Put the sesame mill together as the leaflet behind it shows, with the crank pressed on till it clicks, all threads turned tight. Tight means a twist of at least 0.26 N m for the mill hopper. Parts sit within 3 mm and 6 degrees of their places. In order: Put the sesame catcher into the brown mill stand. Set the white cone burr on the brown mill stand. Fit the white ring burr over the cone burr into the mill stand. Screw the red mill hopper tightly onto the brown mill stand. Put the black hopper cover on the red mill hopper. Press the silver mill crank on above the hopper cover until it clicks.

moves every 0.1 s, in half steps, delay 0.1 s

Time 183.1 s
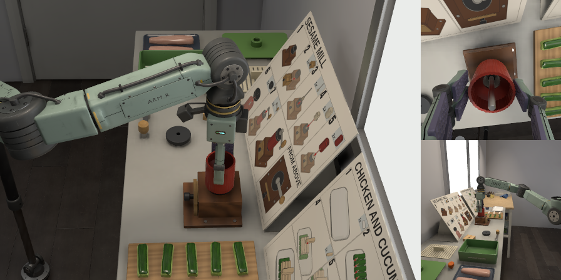C542 R512724469500600500489500401059e426684451

hold
hold
hold
hold
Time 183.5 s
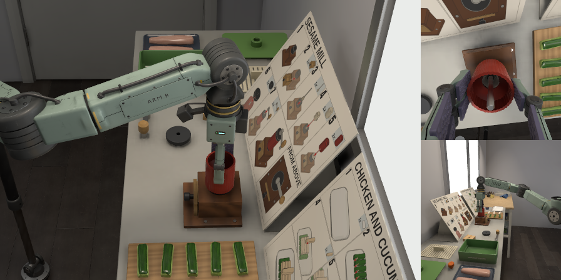C542 R512724469500600500489500401058e426684451

R500502502500504500500
R500502502500528500500e498490502
R500502502500556500500
R500502502500584500500
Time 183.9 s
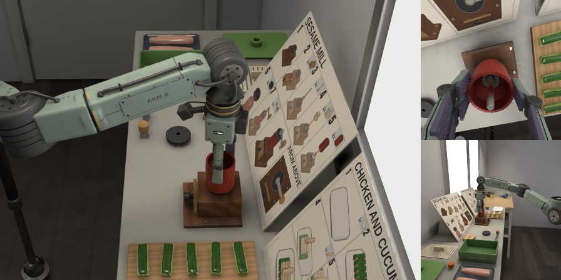C542 R512724469500600500476500403057e425683451

R500502502500604500500e498484504
R500502502500614500500
R500502502500616500500
R502502502500616500500e498484506
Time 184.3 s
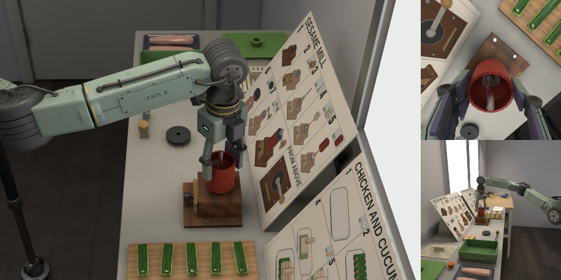C542 R512724469500600500412500453057e425680452

R502502502500614500500
R502502502500614500500e496480508
R502502502500610500500
R502502502500596500500
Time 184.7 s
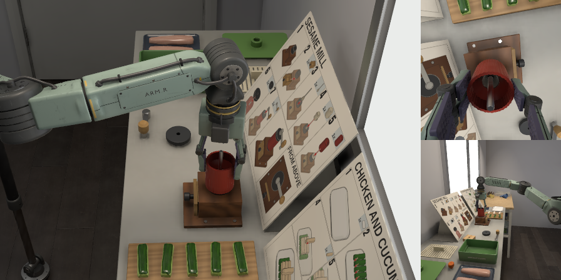C542 R511724469500600500402500521057e424677453

R502502502500578500500e498486506
R502502502500546500500
hold
hold
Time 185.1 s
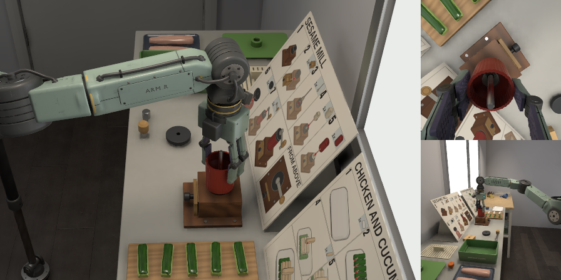C542 R512724470500600500420500560058e424675454

hold
R500502498500508500514
hold
hold
hold
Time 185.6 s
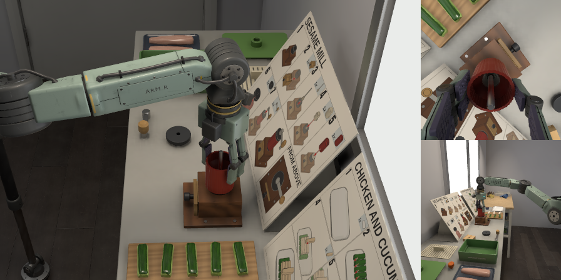C542 R512724470500600500421500562065e424675454

hold
hold
R500494500
R500482500
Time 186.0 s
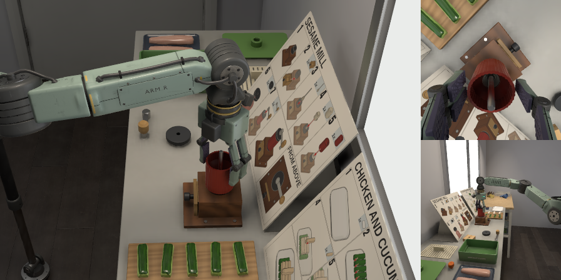C542 R512724470500600500422500563072e424675454

R498462502500498500507
R498440506
R492428520500494500500e498466520
R480432542500492500500e496474514
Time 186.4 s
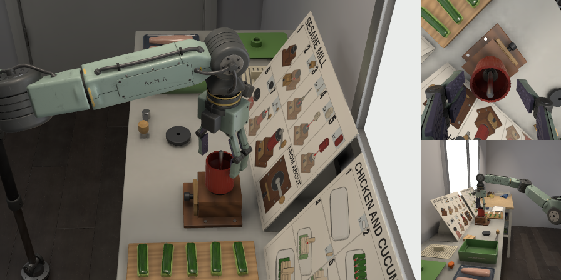C542 R511715470500600500422500562079e424670457

R470448566500488500500e492488502
R462472584500488500500e490492498
R459496592500486500500e488490496
R457514596500486502500e490492498
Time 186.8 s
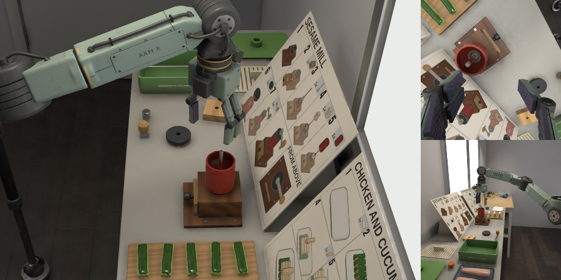C542 R506706482500600500417501556079e422668457

R458528590502486502500e496498498
R460538588502486502500
R462548582502486500500e512526492
R464558580502484500500e524544490
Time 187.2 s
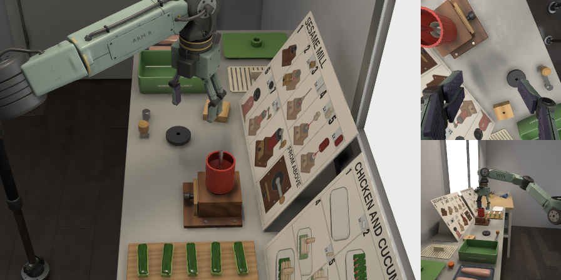C542 R497711501500600499412500548079e421667457

R468568572502486500500
R472578564502486500500
R478580550500488500500
R484582536500490502500
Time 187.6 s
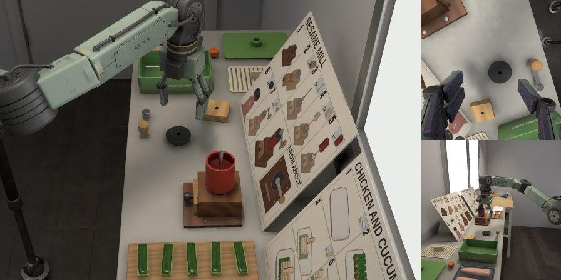C542 R491724517501600500408501538079e425675455

R490568522502492502500
R494548510502494500500
R500524502
R500510500
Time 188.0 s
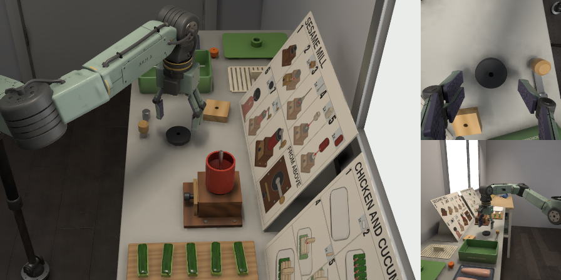C542 R488739522500600500405500532079e428682454

hold
hold
hold
R500508500
R500520500e500500500
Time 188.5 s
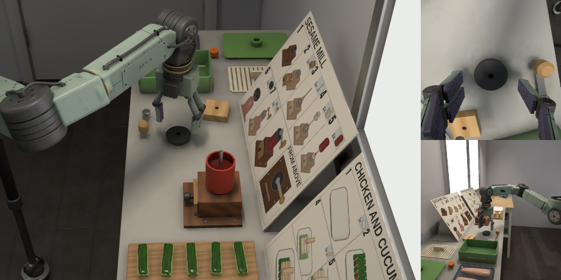C542 R488740522500600500405500532079e428682454

R500532500
R500536500
R500532500
R500522500
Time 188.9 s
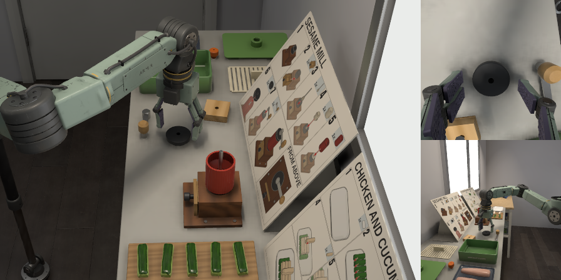C542 R488745522500600500405500532079e429684454

R500512500
hold
hold
R500500500500500500460
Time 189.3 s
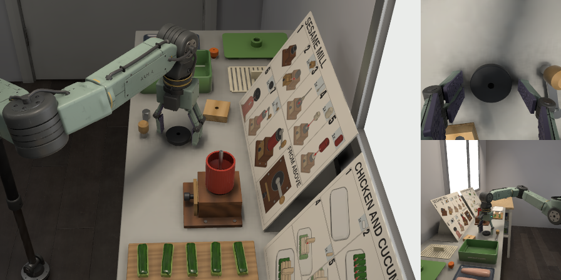C542 R488749522500600500405500532079e429686454

R500500500500500500460
R500500498500500500460
R500500500500500500460
R500500500500500500460
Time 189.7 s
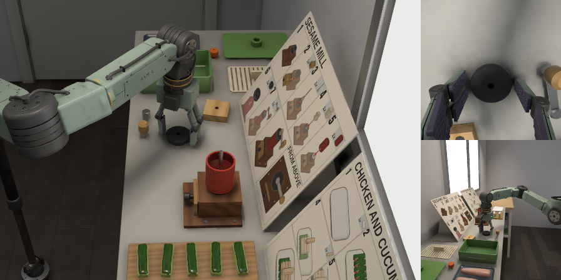C542 R488749522500600500405500532061e429686454

R500500500500500500460
R500500500500500500490
R500500500500500500490
R500500500500500500490
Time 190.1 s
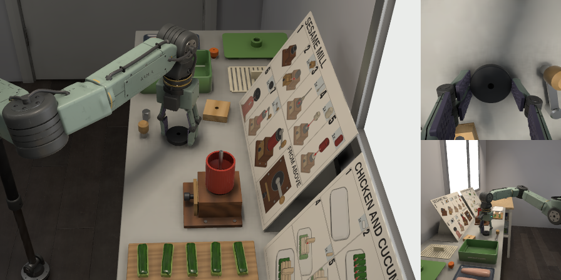C542 R488749522500600500405500532058e429686454

hold
R500498500
R500490498
R504476492
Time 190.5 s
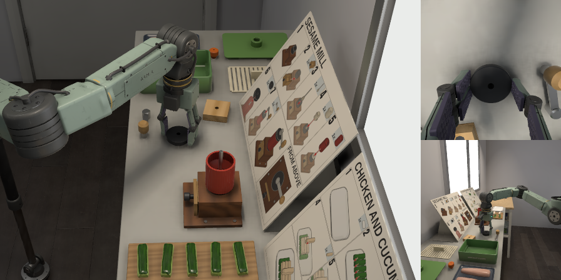C542 R488748522500600500405500532057e429686454

R510456478
R516438464
R522428450e480470496
R528424438
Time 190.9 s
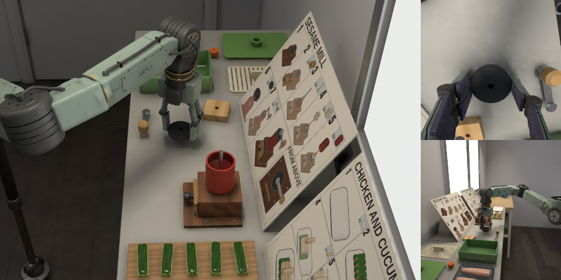C542 R491738517500600500405500532057e426681453

R532426430
R534430428
R532436428
R534436426
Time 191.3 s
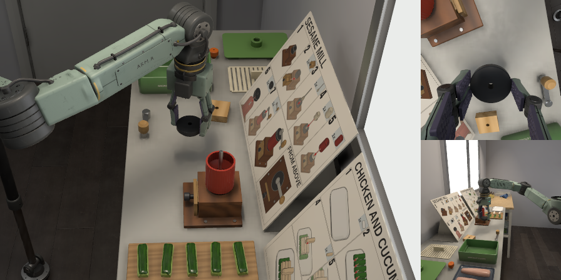C542 R496725504500600501405500532057e423678452

R536438424e498476512
R536440420498500500500
R538442418
R538450418
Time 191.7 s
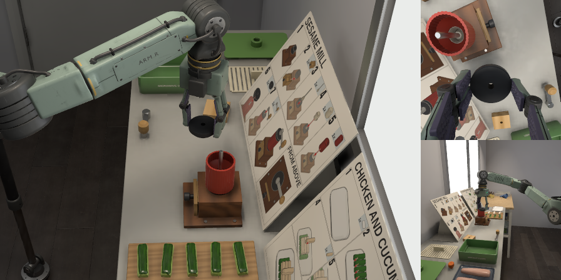C542 R503712488500600501405500532057e423674454

R536464424
R528482436
R520500456
R512512478
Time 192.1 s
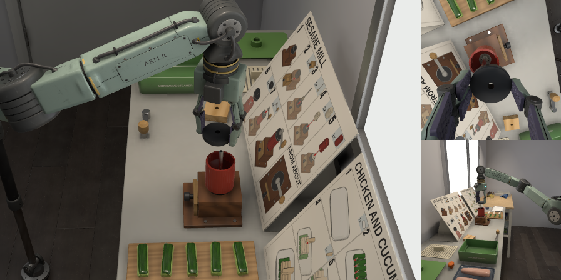C542 R510704473500600501405500532057e427673458

R504512494
R500506498
hold
hold
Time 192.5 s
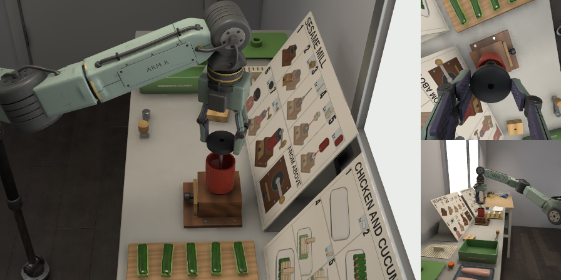C542 R512706470500600500405500532057e427675457

R500506502
R500514502e498502496
R500518500e494502494
R500518500
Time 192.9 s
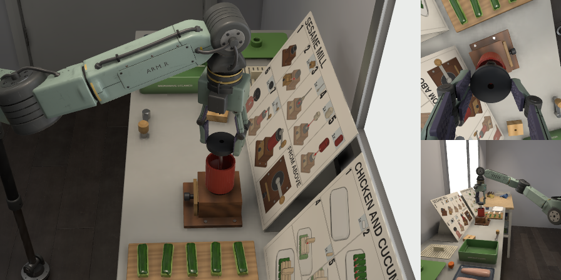C542 R512707470500600500405500532057e427675457

R500522500
R500526500
R500528498
R500528500
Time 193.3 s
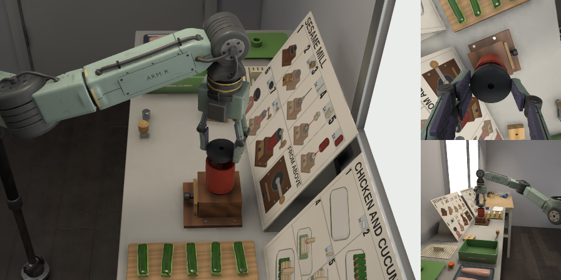C542 R512712470500600500405500532057e426677455

R500524500
R500518500
R500510500
hold
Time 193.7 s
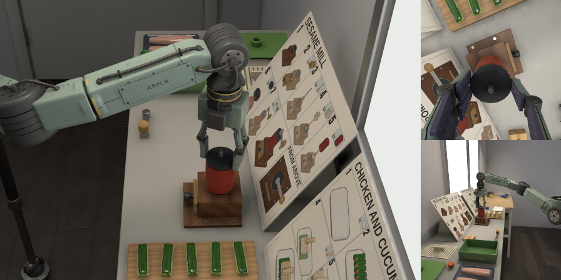C542 R512717470500600500405500532057e426679454

hold
R500502500500500500515
hold
hold
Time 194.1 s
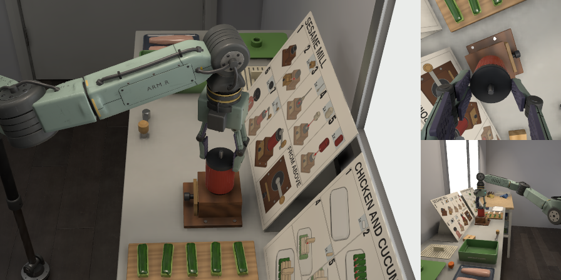C542 R512717470500600500405500532065e426680453

R500500500
hold
hold
R500494500
R500482500
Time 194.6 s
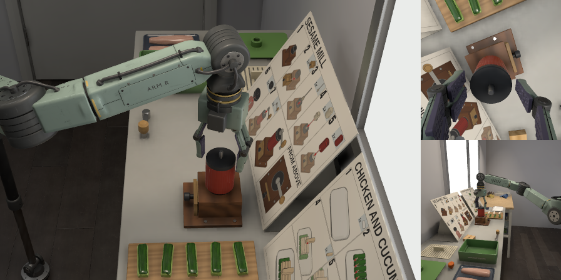C542 R512717470500600500405500532073e426680453

R496464508500498500470
R488446520500496500500e496468514
R474442542500494500500e488464510
R458456566500492500500e482468502
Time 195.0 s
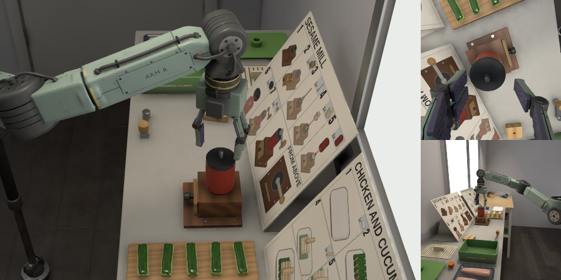C542 R510709472500600500405500531065e426676455

R448478586500490500500e478480494
R444496590500490500500e480486492
R443508594500490502500e484492492
R443518594502490502500e488496492
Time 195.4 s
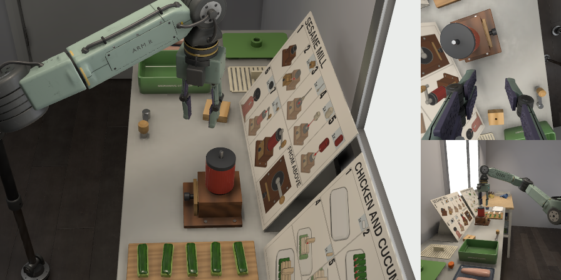C542 R500705490501600499403501524043e421671455

R445524592502490502500
R444530590502488502500
R446534590502488500500
R444538590502488500500e508504504
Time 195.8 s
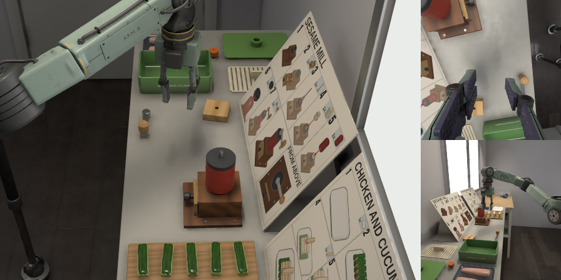C542 R487711511500600499401501515042e420671454

R446542588502488502500e512502508
R446548586500488502500e518504512
R450554582502490502500e524508514
R452558578502490500500
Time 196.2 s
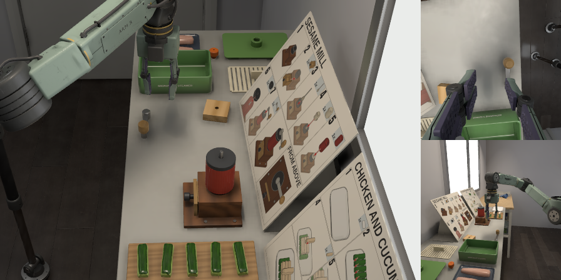C542 R476721528500600499400500507042e424672456

R456564570502490500500
R464568560502492500500
R476560540502494500500
R486546520
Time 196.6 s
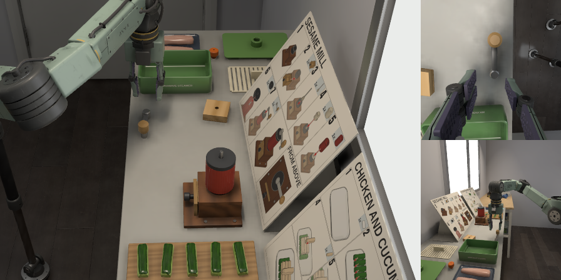C542 R469732540500600500400500502042e428674459

R496526506500498500500
R500510502
hold
R500500500
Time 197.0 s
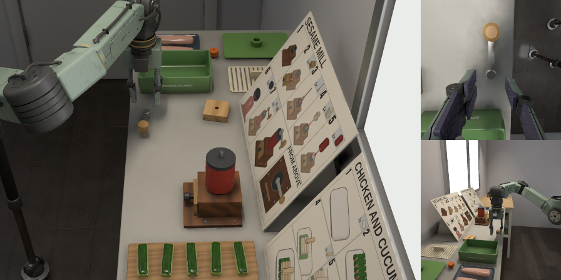C542 R468737542500600500400500500043e431676459

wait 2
R500514500
R500528500
R500544500e504512498
R500550500
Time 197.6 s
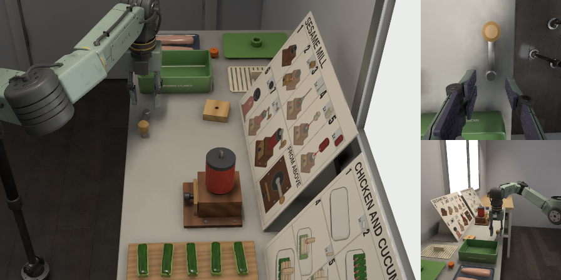C542 R468741542500600500400500500043e431678459

R500544500
R500532500
R500516500
R500506500
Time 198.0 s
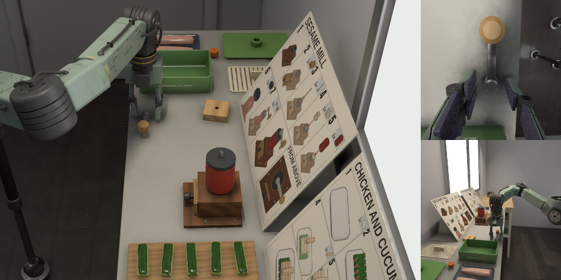C542 R468749542500600500400500500042e433681459

hold
R500500500500500500460
R500500500500500500460
R500500500500500500460
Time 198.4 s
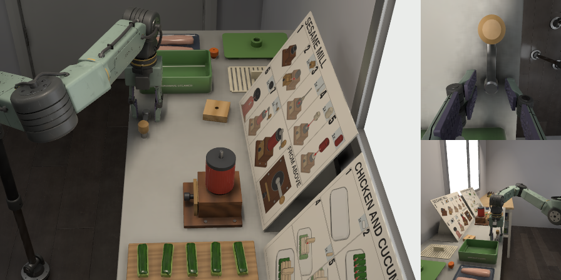C542 R468750542500600500400500500037e433681459

R500500500500500500463
hold
hold
hold
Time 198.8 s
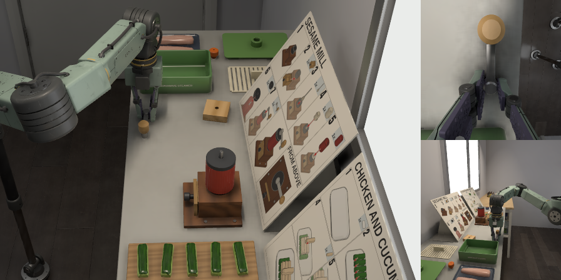C542 R468750542500600500400500500018e433681459

hold
hold
hold
R500492500
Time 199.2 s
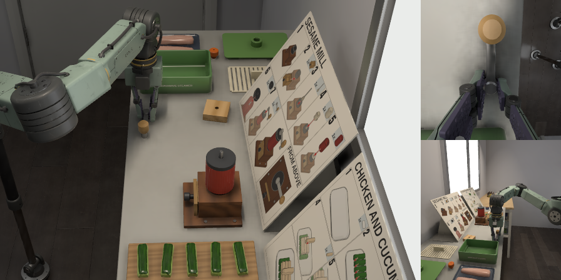C542 R468750542500600500400500500018e433681459

R500478500
R500460500
R498444502
R502440496
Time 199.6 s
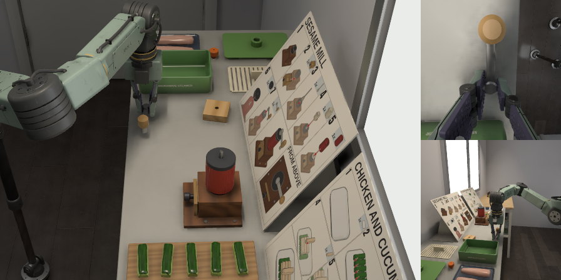C542 R468744542500600500400500500017e432679459

R510450484500500502500e486478498
R514462478
R512470480
R508478486
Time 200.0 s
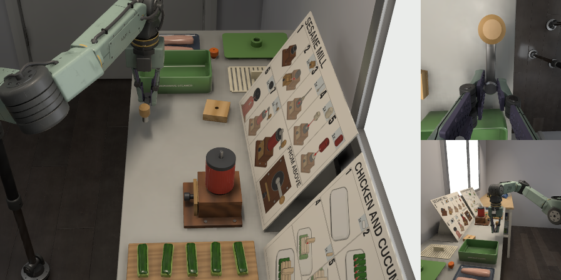C542 R470733538500600500400500500017e428675458

hold
R502498498
hold
hold
R504488496
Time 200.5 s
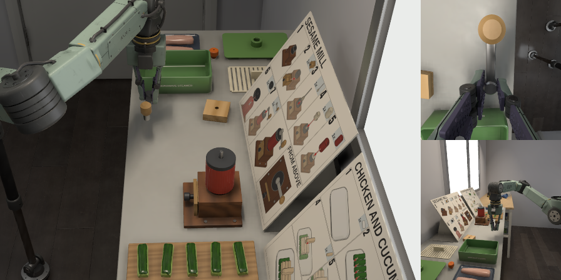C542 R470732537500600500400500500017e428675458

R508474488
R520460466500498500500
R534452444
R546450424
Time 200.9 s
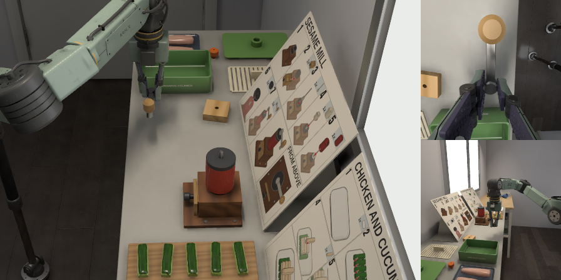C542 R473726533500600500400500499017e426674457

R552452414500498502500
R554460412e482498488
R556462412498498500500e486496492
R558466410e492498496
